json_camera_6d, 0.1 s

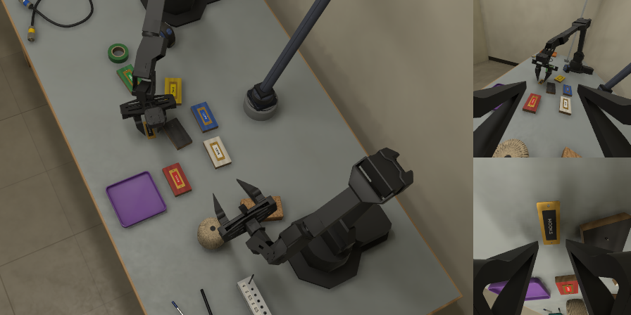R -243 -75 1802, 0 72 70, 95 -23 23, 35. L -21 81 1538, -53 -70 49, 84 -51 18, 66. Camera 1603, 11 -46 -88
{"right": {"position": [-0.243, -0.075, 1.802], "rotation": [-0.327, -0.657, 0.679, 0.945, -0.228, 0.234], "gripper": 0.035}, "left": {"position": [-0.021, 0.081, 1.538], "rotation": [-0.120, -0.505, -0.855, 0.841, -0.509, 0.183], "gripper": 0.066}}

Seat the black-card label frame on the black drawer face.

{"right": {"position": [-0.244, -0.072, 1.810], "rotation": [-0.324, -0.658, 0.679, 0.946, -0.228, 0.231], "gripper": 0.035}, "left": {"position": [-0.021, 0.081, 1.538], "rotation": [-0.119, -0.505, -0.855, 0.841, -0.509, 0.184], "gripper": 0.066}}
